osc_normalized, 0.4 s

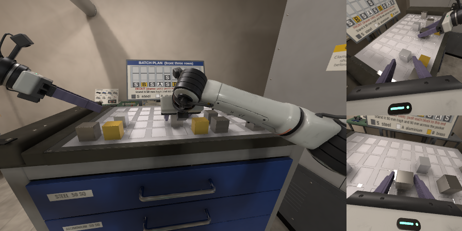R 640 5 275, 81 13 -57, 15 -99 0, 68. L 553 288 344, 58 -58 -57, -71 -71 0, 60. Base. Head 2 19. Camera 163 3 447, 95 3 -33, 3 -100 0

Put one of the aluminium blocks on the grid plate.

[-0.001, -0.001, 0.106, -0.001, 0.004, 0.001, -0.06, 0.000, 0.000, 0.000, 0.000, 0.000, 0.000, 0.06, 0.000, 0.000, 0.000, 0.000, 0.000]
